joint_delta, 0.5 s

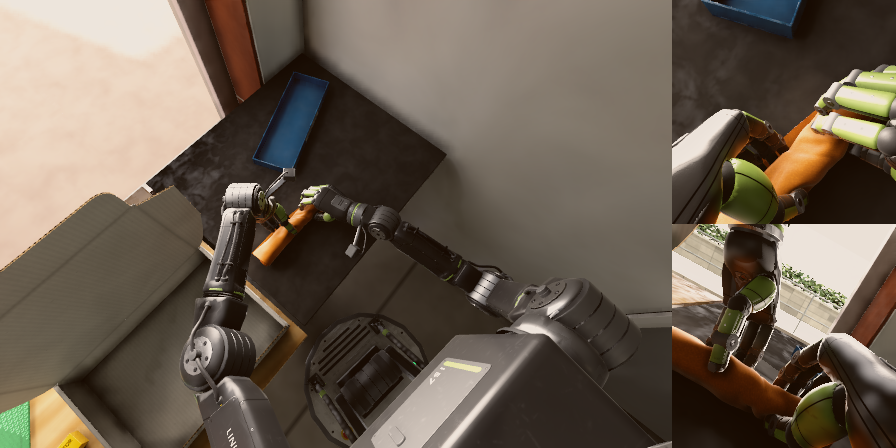R joints 1 18 -14 101 30 -26 -1, 522 -139 27, 48 33 -81, 82 16 55, 21, tips 15 27 124, 21 63 125, 4 64 124, -13 64 122, -27 62 109. L joints 66 -2 -76 44 72 -73 40, 518 -72 31, -59 -15 -79, -80 19 56, 34, tips 19 -25 124, 20 -77 126, 4 -72 126, -13 -67 122, -28 -67 110. Torso joints 453. Base. Camera 257 48 835, 22 -26 -94, -66 -75 5

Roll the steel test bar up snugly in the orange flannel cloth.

R512487507498485464510485t502521494i499489497m500495499r501497499l500498500 L521498469482546507490497t496504500i501504499m501497500r500492500l500490500 B500500500
